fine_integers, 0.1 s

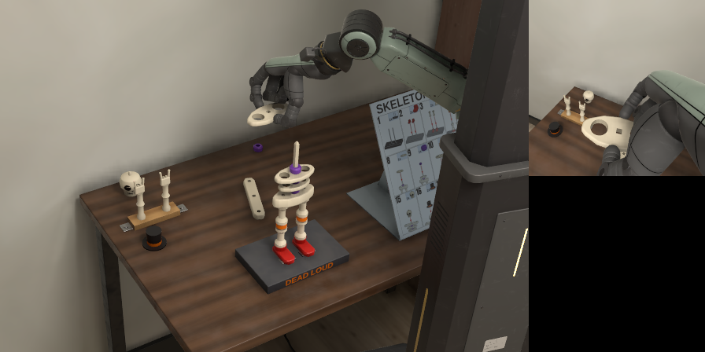R 238 333 296, -14 38 -91, 95 31 -1, 27, tips 22 24 129, 22 88 130, 8 53 79, -13 51 70. Base. Camera -1129 776 1216, 76 -25 -60, -28 -96 3
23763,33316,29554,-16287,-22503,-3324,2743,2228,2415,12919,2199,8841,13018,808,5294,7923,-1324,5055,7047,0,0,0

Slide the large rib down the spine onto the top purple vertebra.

21196,32639,30247,-17101,-21971,-3499,1187,2212,2749,12827,2284,8512,12967,806,5295,7913,-1318,4969,7093,17,-1,3
